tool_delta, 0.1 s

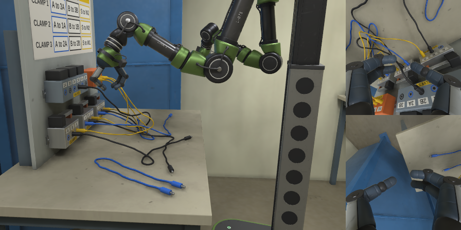R 133 183 1701, -33 94 8, -28 -1 -96, 26, tips 0 -22 130, 12 21 130, -12 21 131. L -224 184 1081, -7 98 16, -74 5 -67, 26, tips 0 22 129, 12 -21 130, -12 -21 130. Base. Camera 405, 0 25 97, 100 -1 0

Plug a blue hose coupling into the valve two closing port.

R500500500500500500499t500500500i500500500m500500500 L469423499503497505500t500500500i500500500m500500500 B500500500
